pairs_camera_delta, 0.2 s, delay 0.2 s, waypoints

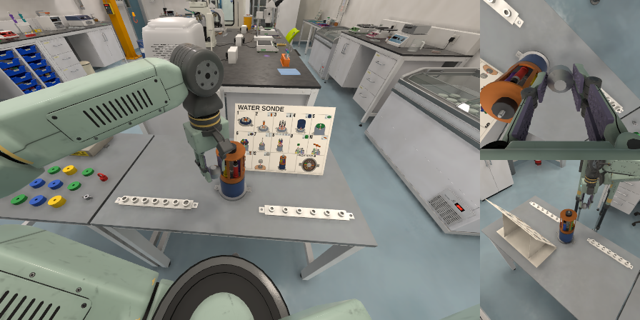R -72 24 440, 0 71 71, -80 42 -43, 36. Base. Camera 582, 0 -71 -71

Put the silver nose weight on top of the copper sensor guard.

position x=+10 y=-35 z=+7 rotation rx=+0.4 ry=-12.3 rz=-12.5 grip=-9 | base forward=+0 left=+0 turn_left=+0.0
